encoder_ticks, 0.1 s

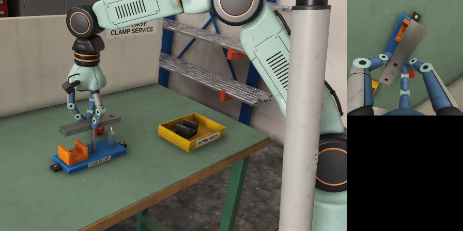R joints -32 26 76 -7 68 31, 470 290 106, 0 0 -100, 100 6 0, 17, tips 0 -39 146, 5 2 146, -5 2 146. Torso joints 145. Base. Camera -306 719 536, 66 -63 -42, -65 -75 11
1680,2342,2918,1972,2822,2396,17,0,-39,146,5,2,146,-5,2,146,145,0,0,2048

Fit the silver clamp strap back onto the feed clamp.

1681,2344,2912,1974,2831,2395,34,0,-10,135,-28,-16,115,28,-16,115,145,0,0,2048
